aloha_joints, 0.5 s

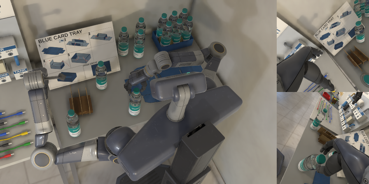R joints 53 86 -76 126 87 -68 12, 353 -71 214, 0 0 -100, 48 88 0, 42, tips 15 18 124, 24 76 126, 6 75 125, -10 40 66, -22 39 60. L joints 57 88 -46 83 82 -96 -3, 528 309 353, 0 0 -100, -91 42 0, 96, tips 15 12 123, 21 -106 124, 4 -106 125, -13 -107 122, -28 -104 102. Torso joints 539. Base. Camera -351 547 1635, 41 -37 -84, -59 -81 7
[0.988, 1.531, -0.802, 1.445, 1.434, -1.674, -0.049, 1.00, 0.015, 0.012, 0.123, 0.021, -0.106, 0.124, 0.004, -0.106, 0.125, -0.013, -0.107, 0.122, -0.028, -0.104, 0.102, 0.933, 1.494, -1.323, 2.204, 1.526, -1.185, 0.208, 0.44, 0.015, 0.018, 0.124, 0.024, 0.076, 0.126, 0.006, 0.075, 0.125, -0.010, 0.040, 0.066, -0.022, 0.039, 0.060, 0.539, 0.000, 0.000, 0.000]

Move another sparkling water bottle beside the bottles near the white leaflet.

[0.988, 1.530, -0.802, 1.446, 1.433, -1.674, -0.049, 1.00, 0.015, 0.012, 0.123, 0.021, -0.106, 0.124, 0.004, -0.106, 0.125, -0.013, -0.107, 0.122, -0.028, -0.104, 0.102, 0.936, 1.480, -1.345, 2.208, 1.501, -1.175, 0.206, 0.33, 0.015, 0.023, 0.124, 0.024, 0.069, 0.125, 0.006, 0.070, 0.125, -0.010, 0.040, 0.066, -0.022, 0.039, 0.060, 0.539, 0.000, 0.000, 0.000]
